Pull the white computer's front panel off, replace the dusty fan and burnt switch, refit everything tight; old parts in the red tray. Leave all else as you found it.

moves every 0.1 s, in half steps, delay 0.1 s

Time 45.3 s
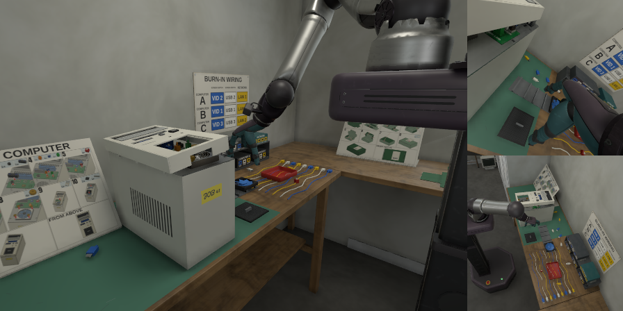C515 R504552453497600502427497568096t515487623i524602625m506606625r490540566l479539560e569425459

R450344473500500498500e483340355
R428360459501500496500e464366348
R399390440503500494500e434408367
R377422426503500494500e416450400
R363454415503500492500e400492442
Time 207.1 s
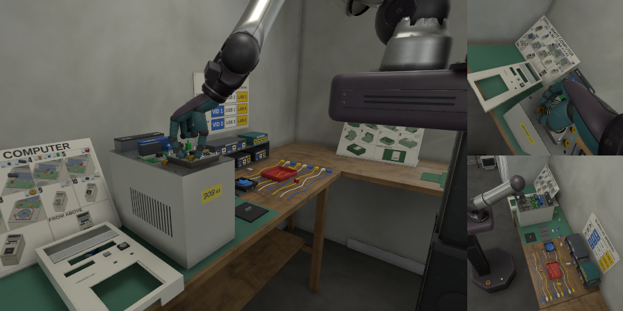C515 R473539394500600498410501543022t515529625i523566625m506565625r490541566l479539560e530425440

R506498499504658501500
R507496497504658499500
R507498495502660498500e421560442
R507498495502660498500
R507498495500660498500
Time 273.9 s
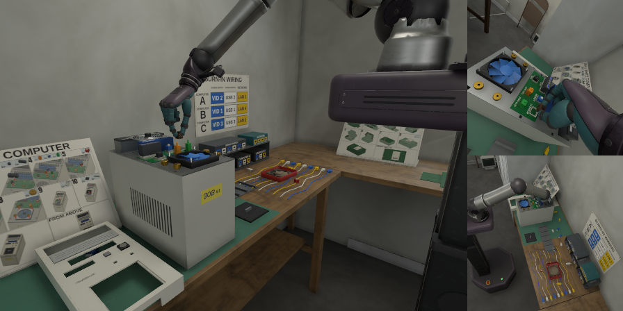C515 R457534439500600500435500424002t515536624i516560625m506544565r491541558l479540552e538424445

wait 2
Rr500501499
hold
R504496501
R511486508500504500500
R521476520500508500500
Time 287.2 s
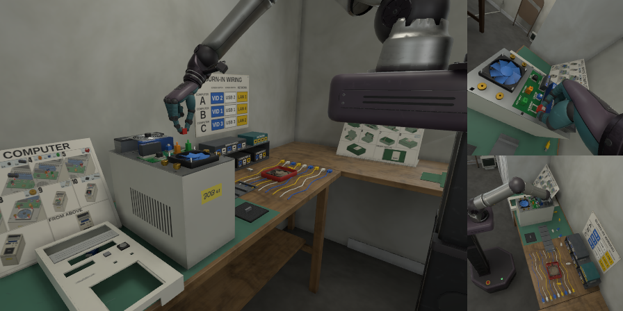C515 R458534440500600500434500425004t516533624i516558625m507545563r490542556l478542551e538424445

R493518491500494500500
hold
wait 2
R502498500
R502500500
R502510500501504496500
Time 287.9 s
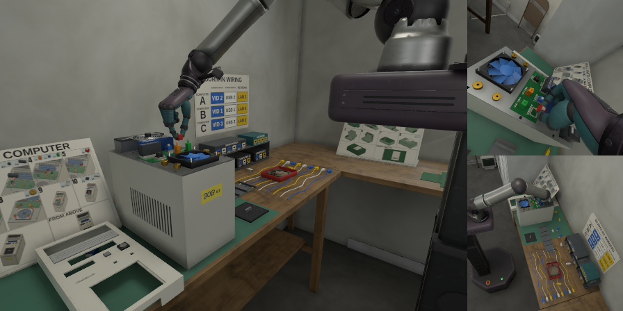C515 R457536438501600500436501424004t516533624i516558625m507545563r490542556l478542551e536426445

R502522500499508492500
R502526500500508490500
R502526502
R504522503501504496500
R504520501
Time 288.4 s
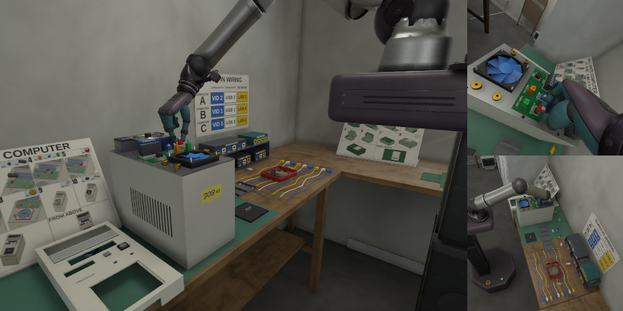C515 R457541439505600500433504426004t516533624i516558625m507545563r490542556l478542551e533429445

R502514498
hold
hold
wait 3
R504498501
R506500503
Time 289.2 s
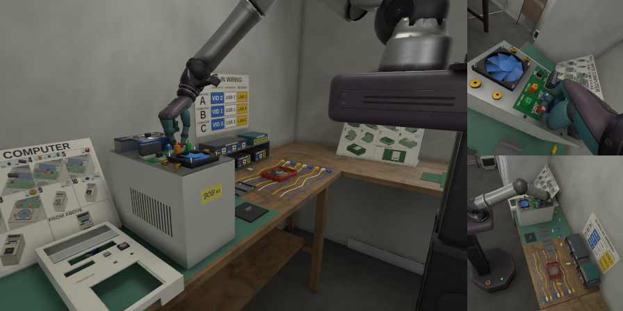C515 R457543439506600500432504427004t516534624i516558625m507545563r490542556l478542551e532430445

hold
R506500503
hold
hold
R506504503
R506510503
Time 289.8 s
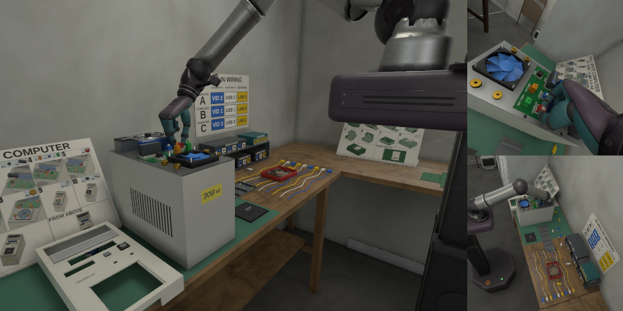C515 R457543439506600500432504426003t515534624i516558625m507545563r490542556l478542551e533430446

R506516503
R504518503
R506520503
R506520503
R506520503
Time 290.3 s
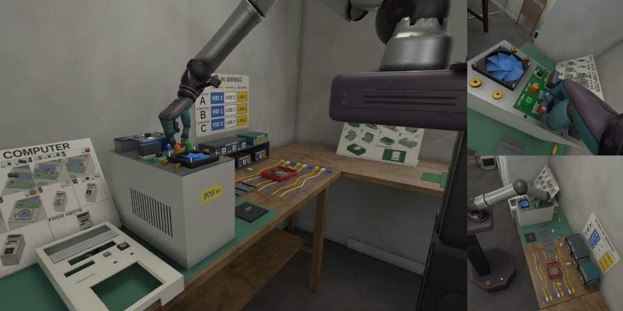C515 R457544439505600500432503426003t515534624i516558625m507545563r490542556l478542551e532431446

Rt503525489r500501500
R506512503
R506504503
R506498503
R506496503
R506496503
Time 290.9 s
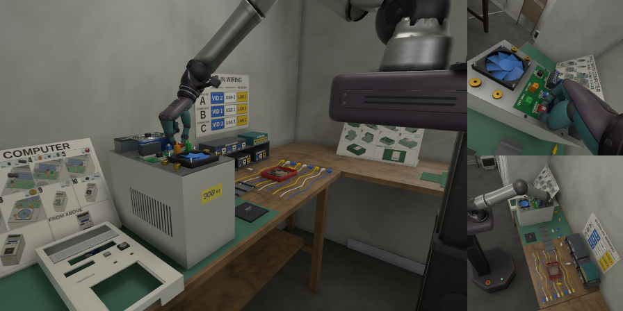C515 R457544439505600500432504426003t515534623i516558625m507545563r490543556l478542551e532430446

hold
hold
R504498501
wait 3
Rt502522492i504478491
R506498503t501509497i502490497
Rt500499500i500501500
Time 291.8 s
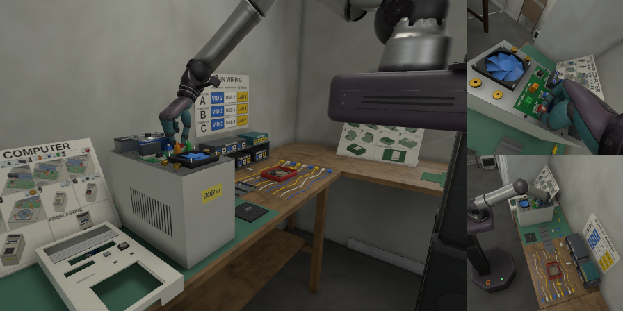C515 R457543439505600500432504427004t515533623i516559625m507545563r490543556l478542551e533430446

R506496503t500497500i499502500
R504486503t500495500i499504500
R504470503t500493500i499506499m500498503r500499502l501498502
R502450500t500495501i500506500m500499503r500498506l500499503
R502436498m499499507l501498506
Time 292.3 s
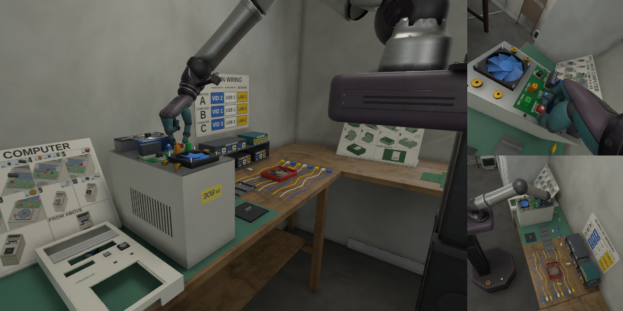C515 R457540439506600500432504427014t515527624i515566625m507544565r490541558l478541553e534428445

R502434498r500499503l500499504
R502438500m500500503r500500502
R504456501m500500502r500500502l500500502
Ri499499500m500500502
Rr500500502
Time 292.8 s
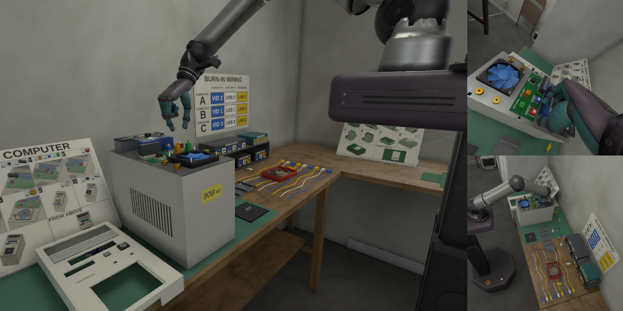C515 R457530439506600500432504427016t515526624i515569626m506543571r490540563l478540558e536421442

Ri500499500m500500502r500500502l500500501
Rm500500502r500500502
Rm500500502l501500501
Rm500500502
Rt500496501i500505501m500500505
Rt500485502i502518502m499503521
Rt500472501i505529501m498524543
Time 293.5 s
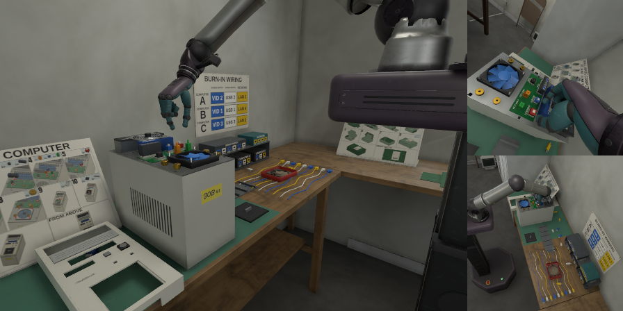C515 R457529439506600500432504427023t515521625i516575627m506543581r490540566l479540559e537421442

Rt500468498i505528498m497552545
Rt500476496i507520496m501551529l500499501
Rm502538508
Ri503507498m502520500
hold
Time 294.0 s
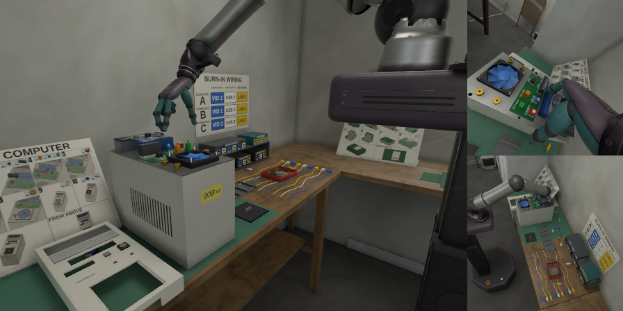C515 R457529439506600500432504427096t515488623i523602626m506601625r490540566l479539560e537421442

hold
hold
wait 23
R502494498t500513502i500493501m500492500
R502490498t500518502i500488501m500488500
R502488498t500517501i500487500m500488500
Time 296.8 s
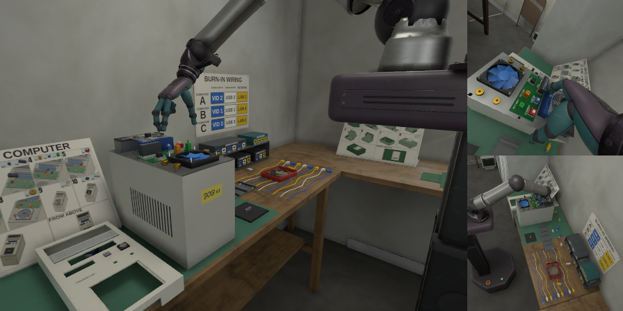C515 R457529439506600500432504427086t515498624i524598626m506599625r490540566l479539560e537421442

Rt500512500i500489500m500488500
Rt500513500i500488500m500488500
Rt500516500i500488500m500488500
Rt500514500i500488500m500488500
Rt500510500i500488500m500488500
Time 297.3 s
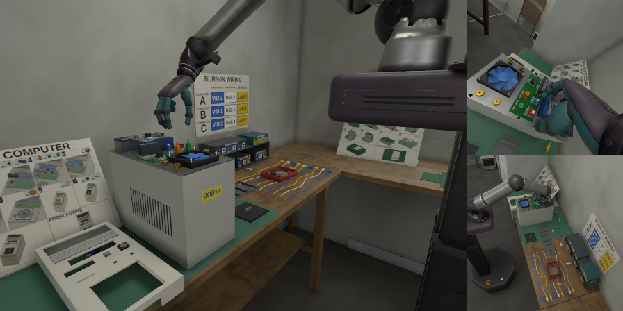C515 R457528439506600500432504426045t515520624i524579625m506581625r490540566l479539560e537421442

Rt500501500i500488500m500488500
Rt500502500i500495500m500493500
Rt500503500i500496500m500495500
Rt500503499m500499499l500500499
R496498499500502502500t501512497i499492498m500494498r500500498l500501498
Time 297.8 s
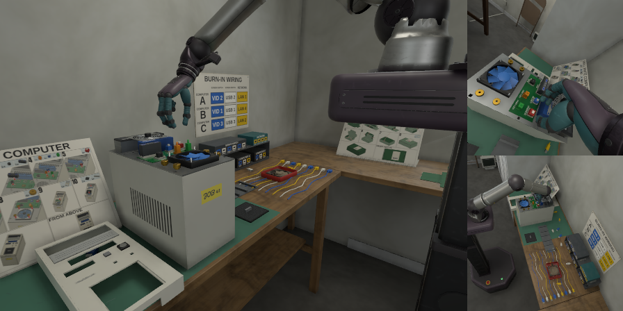C515 R457528439506600500432504427028t515526624i524568626m506569625r490540566l479539560e537421442

R481496495499508508500t501505499i500497499m500497499r500500499l500500499
R457492490498518514500t501514496i499493498m500493498r500500498l500501498e492502497
R433486486496528522500t500500501i500500501m500501501r500500501l500500501e489502492
R411480485495540528500t499493502i500504501m500503502e486502489
R397474486495550530500r500500502e486504489
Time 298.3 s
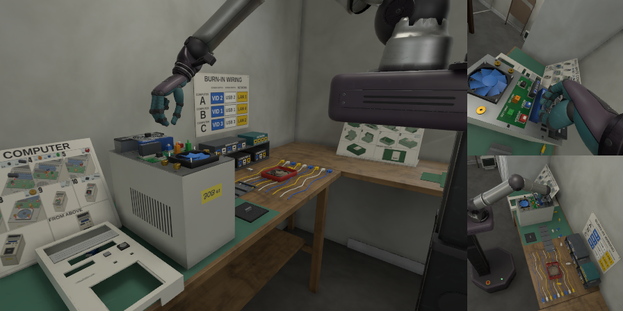C515 R448526437496600498423496436017t515533623i523564625m506566624r490540565l478539559e535421441

R389470495493562531500e483506491
R390468503491572529500e481506491
R400472513489582527500e480506488
R417480524491588519500
R442492530490592510500
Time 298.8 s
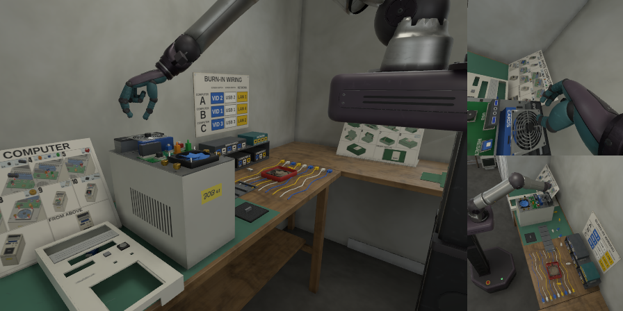C515 R426521438477597499405477479027t515526624i523568625m506568626r490540566l478539559e532421438

R468504531490592500500e480510488
R495516528487590492500e481510491
R519526522487584483500e480508488
R538534513488578478500e482508489
R550536503488568474500e482506487
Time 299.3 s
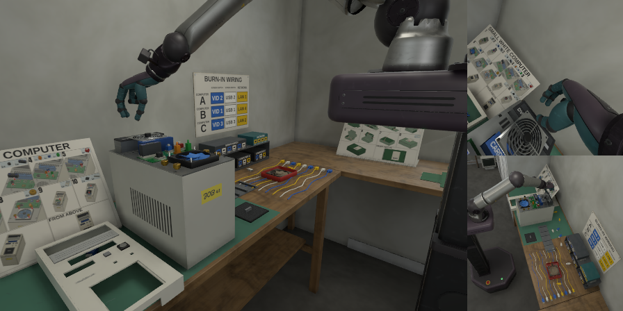C515 R423524444483599503409483537027t515526624i523568625m506568626r490540566l478539559e528423436

R554534493490556474500e484506487
R553528489492544476500
R543522487493532481500
R530514489496520487500
hold
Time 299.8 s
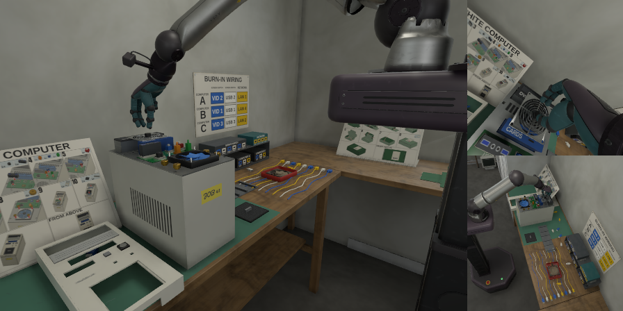C515 R432530442498600500423498563027t515526624i523568625m506568626r490540566l478539559e526423434

R511502498499504496500
hold
hold
hold
R502508500
R500520500
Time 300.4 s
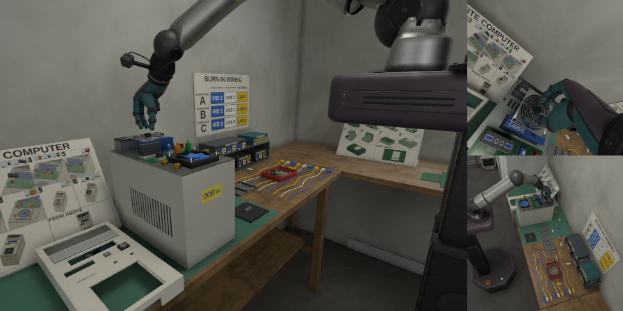C515 R433530442500600500424500565027t515526624i523568625m506568626r490540566l478539559e526423434

R500528500
R502530500
R502520500
hold
hold
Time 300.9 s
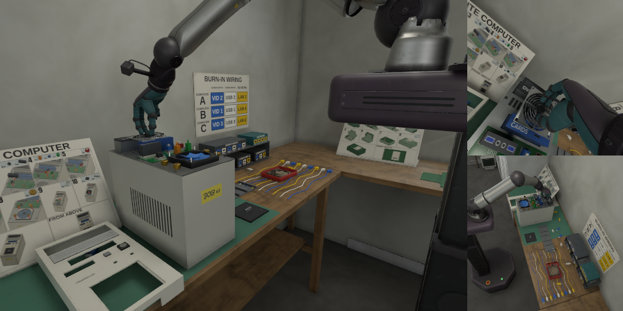C515 R433535442500600500424500565027t515526624i523568625m506568626r490540566l478539559e524426434

hold
Rt501506500i500496500m500495500
hold
Rt500506500i500496500m500494500
Rt500506500i500496500m500494500
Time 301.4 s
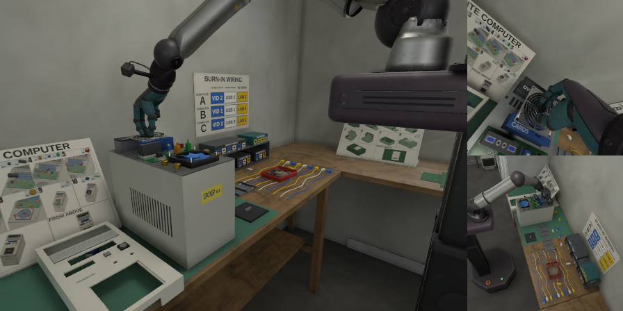C515 R433535442500600500424500565018t515531625i523564625m506563626r490540566l478539559e524426434

Rt500505500i500496500m500494500
Rt500506499i500496500m500494499
Rt500501499i500495500m500500499
Ri500495500
R504498501t500506498i500499499m500496498
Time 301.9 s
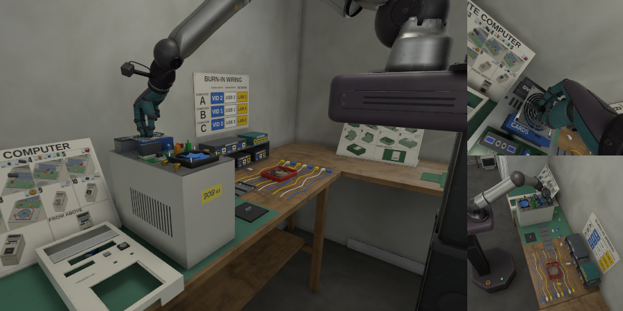C515 R433535442500600500424500565013t515532625i524559626m506560625r490540566l478539559e524426434

R504494501t501513497i499497499m500493498r500500498l501500498
R504484501t502520494i499494497m500491497r500500497
R504476501t501515496i499495498m500493497l501501497
R502476500t501513496i499494498m500492497r500500497
Rr500500497l501500498
Rl500500498
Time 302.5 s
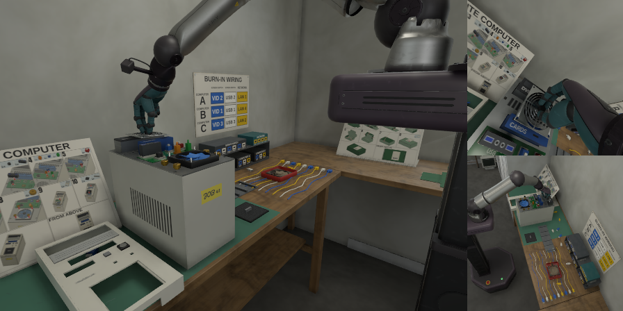C515 R433533442500600500424500565010t515534624i524559625m506559626r490540562l479540556e525425434

Rr500500497l500500498
hold
Rr500501497l500501498
R507498497
R521498485
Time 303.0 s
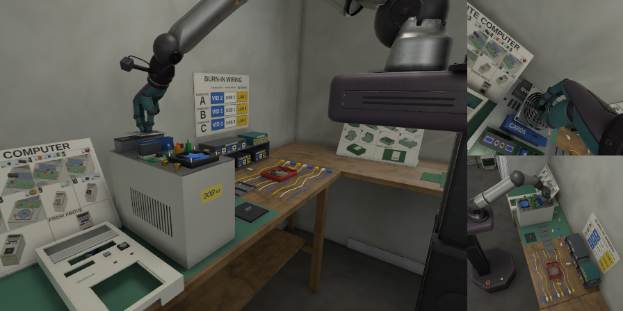C515 R433532442500600500424500565010t516534624i524559625m507559626r490541559l478541553e525425434

R538498470m499491496r500501498l500501498
R564498448502500500500
R583498431
R598498418504498499500r499501499
R605498413
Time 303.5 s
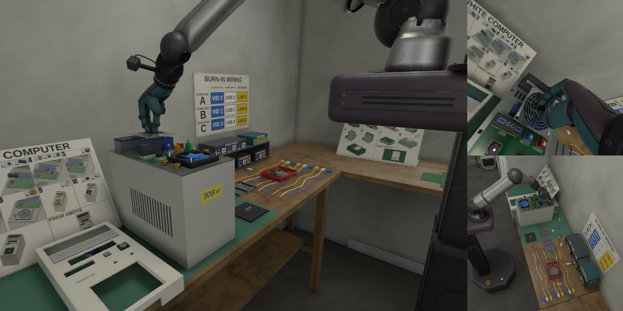C515 R442532434500600501424500565010t516534624i524559625m506559626r490542556l478542551e528417429

R609498411t500514496i499493498
R609498411502500498500t501516494i499492497m500490495r500501500
R607500411502500498500t501518494e517466471
R602504416
R583516431502498498500
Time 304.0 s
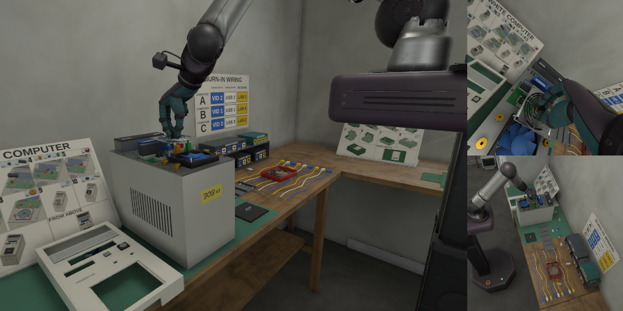C515 R462532416501600503423499564010t516534625i524559625m506559625r490543556l478542551e532409422

R563528450
R537526472
hold
hold
R507500497
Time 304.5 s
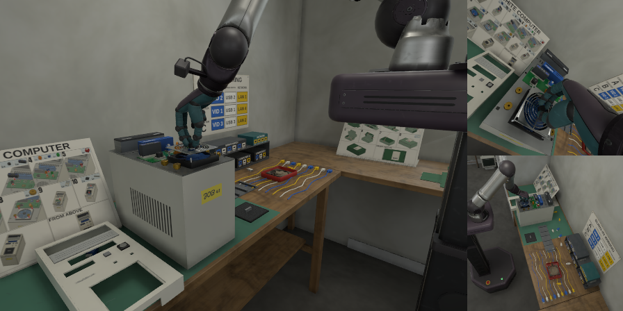C515 R472536408501600504423499563010t516534625i524558625m506559625r490543556l478542551e530410421

R504498499
hold
hold
R502502500498502498500
R502508500497504495500
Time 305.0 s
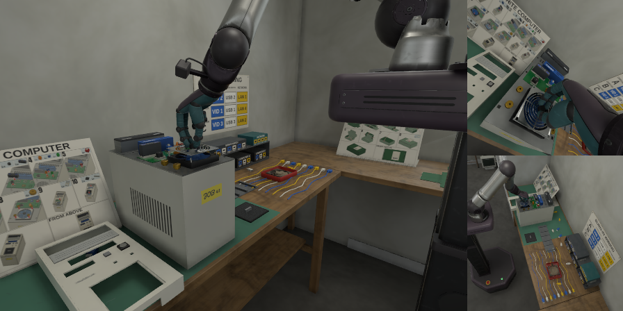C515 R472536408502600504423499563010t516534625i524558625m506559625r490543556l478542551e530410421

R502512500
R502512502
R504512503
R504512501
R504512501
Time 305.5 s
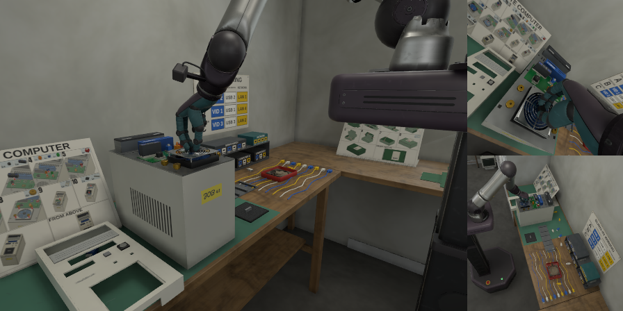C515 R472539408504600502424502565010t516534625i524558625m506559625r490543556l478542551e528411422

R502512500
R502508500
R502504500498500500500
hold
hold
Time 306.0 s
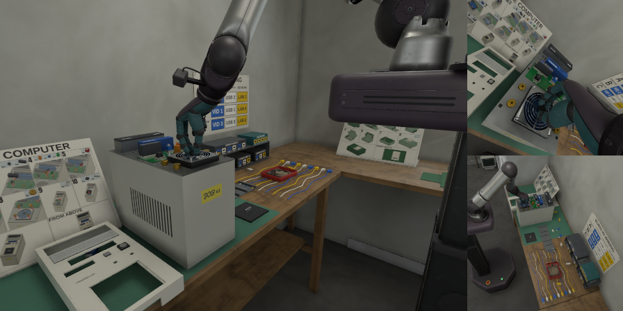C515 R472541408504600502424502565010t516534625i524558625m506559625r490543556l478542551e527413422

R504498501500500500500
hold
Rt501513496i498495498m499492496
Rt500505499i499498500m500497499
Rt500499500i500501500m500501500
Rt500497500i501503500m500503500
R502496500t500495500i501505500m500505500
R504482501497500504500t500493500i500508500m500508500r500498503l501498502
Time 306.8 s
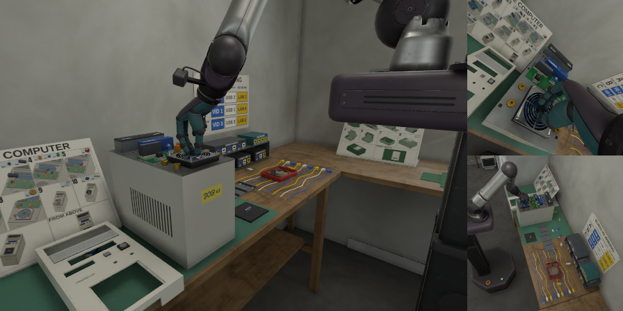C515 R472541408504600502424502565016t515531625i524562625m506562626r490543556l478542551e527413422

R506466501497500508500t500495500i499505500m500506500r500497504l500499503
R521462510497500508500t500498500m500503500r500498507l501498506
R535468520l500499504
R557482536r500500504
R573492549r500500502l500500502e552480525
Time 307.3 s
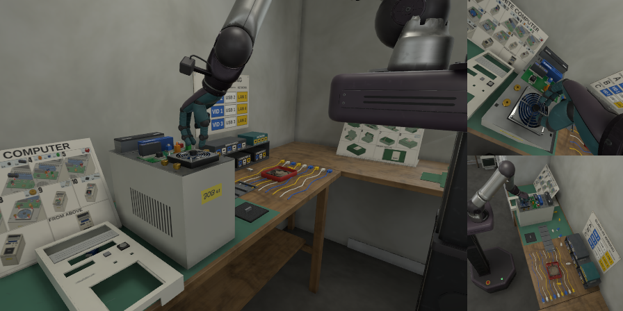C515 R476535410501600500424500565026t515526625i523567625m506567626r490540563l478539557e534407422

R575504550r500500502
R566514542r500500502
R542514526l501500501
hold
Rl500500501
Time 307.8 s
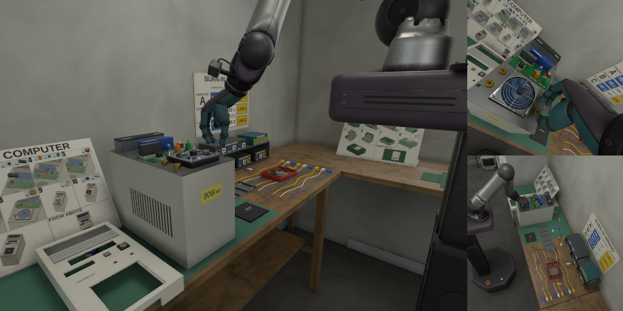C515 R487537418501600500424501565026t515526625i523567625m506567626r490540566l479539559e540406428

R506500501
hold
R504498501
R502500500
R502514500
R502530500
R502542500
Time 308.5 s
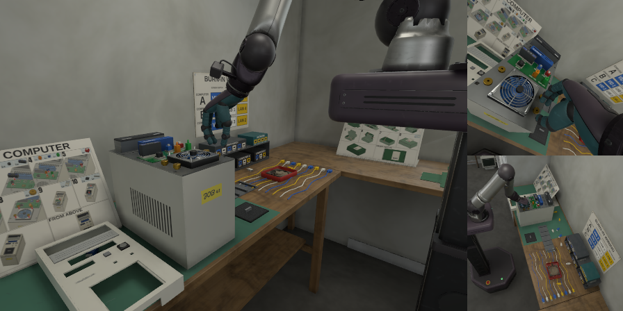C515 R487538418501600500424500565026t515526625i523567625m506567626r490540566l478539559e539408429

R502544500
R502532500
hold
hold
hold
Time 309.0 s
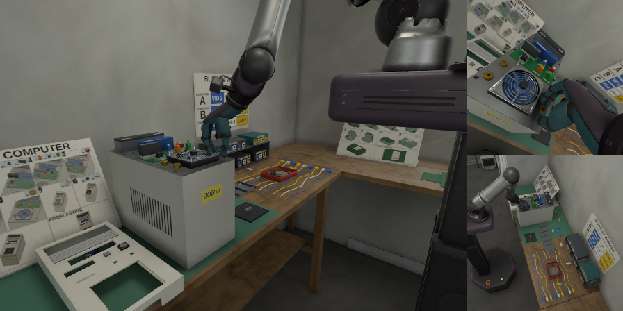C515 R487545418501600500424501565026t515526625i523567625m506567626r490540566l478539559e534414432

hold
R504498501500502502500t500507499i500496500m500494499
hold
R504498499500500500500i500496500m500495500
R502500498500498500500t500504500i500495500m500496500
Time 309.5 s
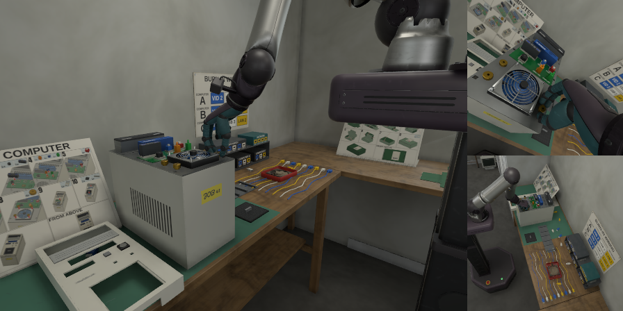C515 R487545418500600500424500565015t515533624i523563625m506562625r490540566l478539559e535414433

Rm500496500
R502500500500500500500t500503500i500495500m500495500
Rt500499500i500495500m500501500
R504498501500500500500t500504499i500498499m500499499
Rt501510497i499497498m500497498r500500498l501500498
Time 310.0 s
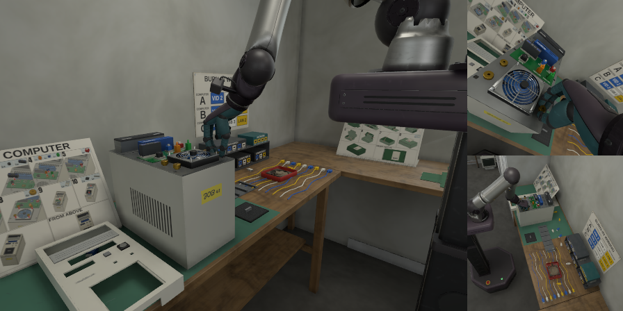C515 R487545418501600500424500565011t515533625i524558626m506559625r490540566l478539559e534414433

R502496500t501512496m500495498r500500497
R502484500t501510497l501501497
R502470500t500508498i499495499r500500497
R502456498r500500497l500500498
R504450499500496500500l500500498
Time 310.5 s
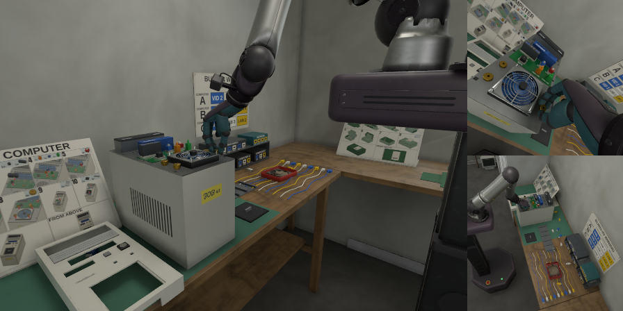C515 R487541418500600500424500565009t515535624i524559625m506559625r490540562l479540556e537410430

R503456496500476500500r500500497l500500498
R503468496500448500500e557474510
R501480494498412500500t501509497r500501497l500501498e573492545
R501488492498382500500t501510497l500501498
R504494489498362500500t501511496i499495498m499495498r500501498l500501498
